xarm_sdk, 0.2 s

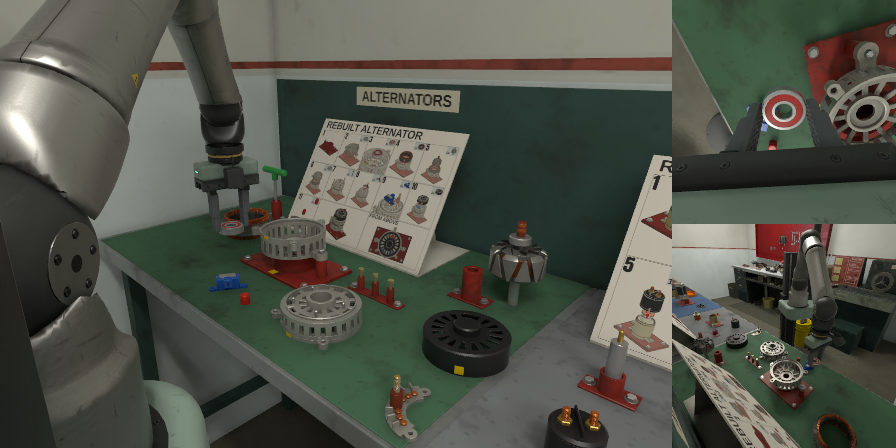R 625 -188 111, 0 0 -100, 28 -96 0, 46. Base. Camera -272 -118 404, 90 -29 -32, -31 -95 -1
arm.set_servo_cartesian([625.4, -188.4, 110.6, -180.0, -0.2, 16.2])
arm.set_gripper_position(353)
base.move(0.0, 0.0, 0.0)

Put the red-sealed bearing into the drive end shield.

arm.set_servo_cartesian([623.8, -220.4, 126.4, -180.0, -0.1, 16.2])
arm.set_gripper_position(276)
